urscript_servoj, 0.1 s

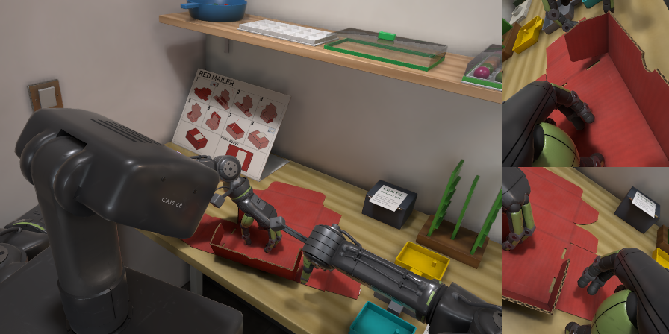R joints 87 50 -92 121 46 -71 89, 492 -142 58, 9 18 -98, 99 -12 7, 43, tips 15 19 125, 24 77 125, 6 76 125, -10 40 66, -21 39 60. L joints 85 18 -92 60 115 -59 -51, 569 14 18, 0 1 -100, -10 100 1, 37, tips 15 -21 124, 24 -73 126, 6 -72 125, -10 -40 66, -21 -39 60. Torso joints 412. Base. Camera -199 -249 715, 81 31 -50, 39 -92 6
servoj([1.5134, 0.8769, -1.6131, 2.1160, 0.7978, -1.2395, 1.5576]) # right
rq_move(142) # right
set_thumb([0.015, 0.019, 0.125]) # right
set_index([0.024, 0.077, 0.125]) # right
set_middle([0.006, 0.076, 0.125]) # right
set_ring([-0.010, 0.040, 0.066]) # right
set_little([-0.021, 0.039, 0.060]) # right
servoj([1.4848, 0.3178, -1.6106, 1.0551, 2.0156, -1.0243, -0.8902]) # left
rq_move(158) # left
set_thumb([0.015, -0.021, 0.124]) # left
set_index([0.024, -0.073, 0.126]) # left
set_middle([0.006, -0.072, 0.125]) # left
set_ring([-0.010, -0.040, 0.066]) # left
set_little([-0.021, -0.039, 0.060]) # left
set_torso([0.412])
set_base([0.000, 0.000, 0.0000])

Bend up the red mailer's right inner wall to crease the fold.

servoj([1.5015, 1.0066, -1.6029, 2.1059, 0.7988, -1.0591, 1.3907]) # right
rq_move(144) # right
set_thumb([0.015, 0.018, 0.124]) # right
set_index([0.024, 0.075, 0.125]) # right
set_little([-0.022, 0.039, 0.059]) # right
servoj([1.4691, 0.3017, -1.6356, 1.0408, 1.9938, -1.0176, -0.8856]) # left
rq_move(137) # left
set_index([0.024, -0.087, 0.126]) # left
set_middle([0.006, -0.073, 0.126]) # left
set_little([-0.021, -0.040, 0.059]) # left
set_base([0.000, 0.000, -0.0004])
